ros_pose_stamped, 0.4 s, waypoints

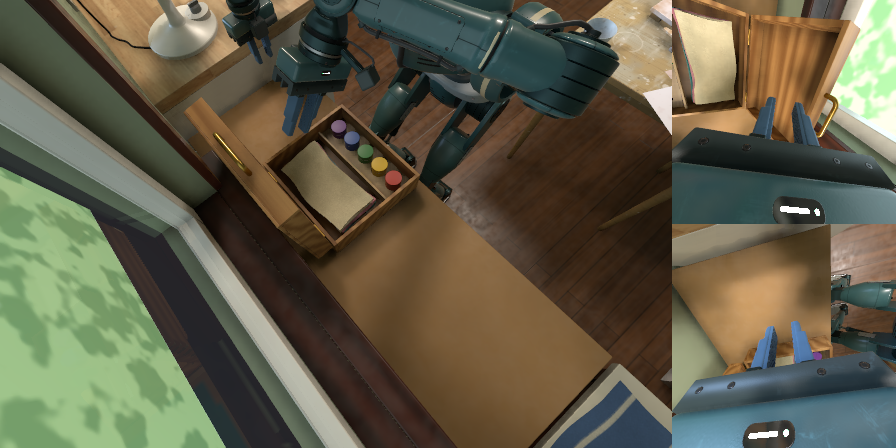R 392 -252 213, 0 -1 -100, -100 -1 0, 22. L 507 99 372, 56 0 -83, 83 0 56, 25. Base. Camera 641 439 829, -15 -33 -93, -77 63 -10
right_pose: {position: {x: 0.3921, y: -0.2523, z: 0.2126}, orientation: {x: 0.712, y: -0.702, z: 0.003, w: 0.005}}
right_gripper: {position: 0.0216}
left_pose: {position: {x: 0.5065, y: 0.0990, z: 0.3720}, orientation: {x: 0.677, y: 0.675, z: 0.209, w: 0.205}}
left_gripper: {position: 0.0245}
base: {forward: 0.0000, left: 0.0000, turn_left: 0.000}

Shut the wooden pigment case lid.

right_pose: {position: {x: 0.3923, y: -0.2522, z: 0.2127}, orientation: {x: 0.712, y: -0.702, z: 0.003, w: 0.005}}
left_pose: {position: {x: 0.5970, y: 0.0627, z: 0.4035}, orientation: {x: 0.654, y: 0.654, z: 0.272, w: 0.265}}
base: {forward: 0.0000, left: 0.0001, turn_left: 0.000}
